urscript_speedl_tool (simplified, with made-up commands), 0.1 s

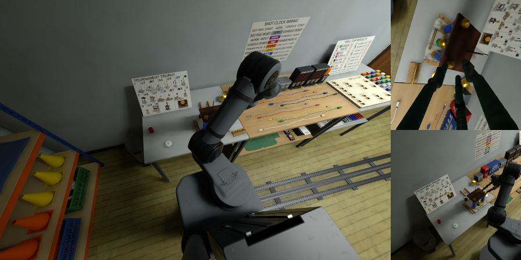R 204 613 572, -38 85 38, -91 -42 3, 43. Base. Head -17 56. Camera 1613, 0 83 56, 100 0 0

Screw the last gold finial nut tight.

speedl(in_tool([-0.008, 0.005, 0.015, 0.59, 0.57, -0.54]), a=5)
rq_move(169)
set_base([0.000, 0.000, 0.00])
set_head([0.00, 0.00])
